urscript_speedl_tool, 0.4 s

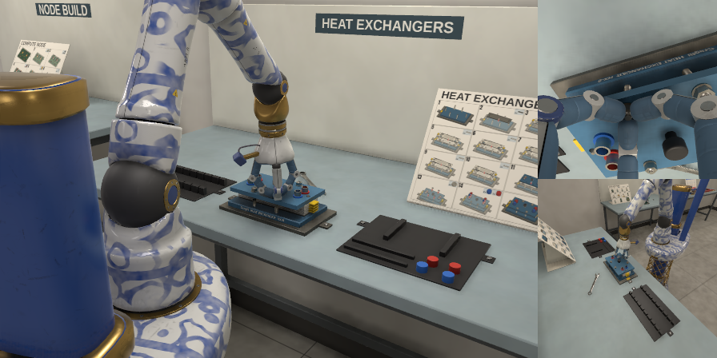R 15 432 1032, 5 100 4, -10 -4 99, 7, tips 0 -11 132, 10 6 132, -11 7 133. Base. Camera 496, 0 35 94, 100 1 0

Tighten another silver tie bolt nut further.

speedl(in_tool([-0.001, 0.001, -0.011, 0.00, 0.00, -0.02]), a=5)
rq_move(246)
set_thumb([0.000, -0.029, 0.022])
set_index([0.043, 0.025, 0.038])
set_middle([-0.045, 0.030, 0.043])
set_base([0.000, 0.000, 0.000])
